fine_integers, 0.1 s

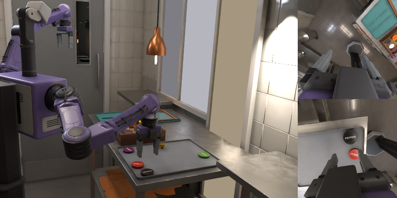R 232 -543 79, 0 0 -100, -88 48 0, 66. L 498 309 472, 0 0 -100, 0 -100 0, 94. Base. Camera -670 -1158 561, 80 55 -22, 57 -82 4
23218,-54274,7870,-16029,26980,58,6587,49814,30913,47233,31413,2,-4,9400,0,0,0

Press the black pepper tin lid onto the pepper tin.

19914,-56507,7048,-15220,27569,41,6587,49866,30915,47212,31418,-1,3,9400,9,1,2
